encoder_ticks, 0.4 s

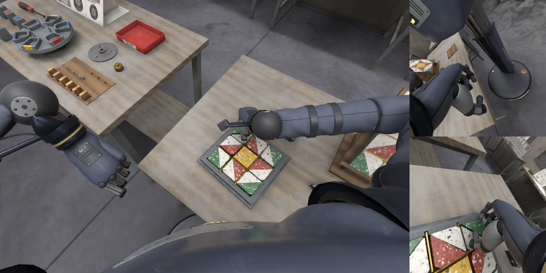R joints 54 60 -93 129 15 -77 96, 418 -226 29, 0 1 -100, 98 -22 0, 18, tips 17 24 107, 17 69 108, 6 45 63, -10 42 56, -22 42 51. L joints 73 59 -83 129 115 -80 -76, 284 163 167, 0 0 -100, 79 61 0, 22, tips 16 -21 106, 17 -73 107, 6 -44 74, -10 -40 66, -21 -39 59. Torso joints 778. Base. Camera 114 -16 611, 47 -12 -88, -24 -97 0
2660,2733,991,3518,2223,1178,3144,18,17,24,107,17,69,108,6,45,63,-10,42,56,-22,42,51,2883,2722,1104,3519,3352,1143,1183,22,16,-21,106,17,-73,107,6,-44,74,-10,-40,66,-21,-39,59,778,0,0,2048

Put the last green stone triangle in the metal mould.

2658,2732,990,3516,2220,1179,3146,24,17,20,108,17,73,108,6,44,68,-10,41,60,-22,41,54,2883,2722,1104,3519,3352,1143,1183,22,17,-21,106,16,-73,107,6,-44,74,-10,-40,66,-21,-39,59,778,0,0,2048
